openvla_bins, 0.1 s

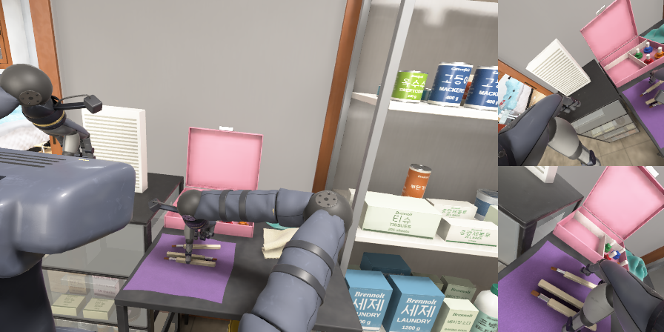R -163 240 820, -12 94 33, 8 -32 94, 96, tips 15 -11 123, 24 101 126, 6 105 125, -10 40 66, -22 39 59. L -401 8 650, -9 94 33, 7 34 -94, 96, tips 15 12 123, 21 -106 124, 4 -106 125, -13 -107 122, -28 -104 102. Base. Camera 545, 9 -94 -33

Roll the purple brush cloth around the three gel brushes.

128 127 129 128 128 126 255 128 128 128 128 128 128 128 128 128 128 128 128 128 128 128 128 128 128 128 128 128 255 128 128 128 128 128 128 128 128 128 128 128 128 128 128 128 128 128 128
